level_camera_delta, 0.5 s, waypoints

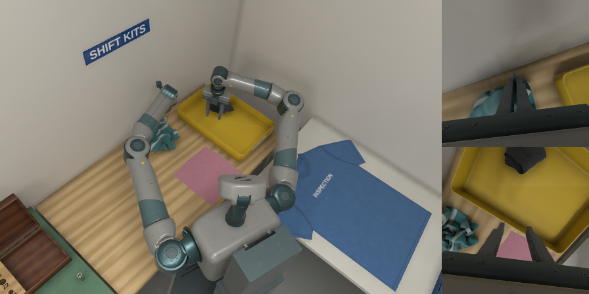R 110 1279 1148, 0 100 0, 96 0 -27, 52. L -173 1358 1194, -24 92 31, 78 -1 63, 6. Base. Camera 2253, 9 80 59, 99 -11 0

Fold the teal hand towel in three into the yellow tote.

R486505498500496500500 L471393426488500493501 B500500500
